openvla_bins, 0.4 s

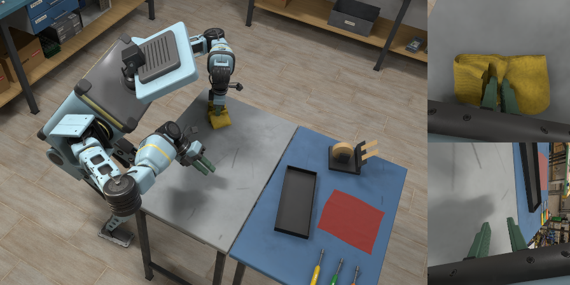R -19 101 1462, 69 64 35, 65 -33 -69, 30. L 18 -134 1750, -5 66 74, -2 75 -67, 8. Base. Camera 2061, 6 -66 -75

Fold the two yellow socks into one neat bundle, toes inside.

128 128 128 128 128 128 69 128 130 126 128 128 128 15 128 128 128
